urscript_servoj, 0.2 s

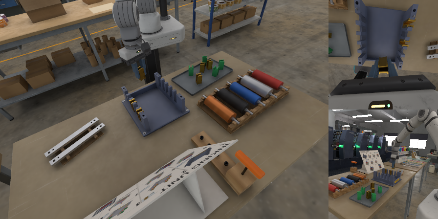R joints 21 34 95 0 52 -43, 590 -199 163, -1 1 -100, 38 -93 -1, 22. Torso joints 568. Base. Camera 1176 -272 552, -66 17 -73, 35 93 -9
servoj([0.3604, 0.5945, 1.6518, 0.0048, 0.9039, -0.7485])
rq_move(203)
set_torso([0.568])
set_base([0.000, 0.000, 0.0000])

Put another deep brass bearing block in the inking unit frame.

servoj([0.4353, 0.6386, 1.5726, -0.0047, 0.9353, -0.7014])
rq_move(254)
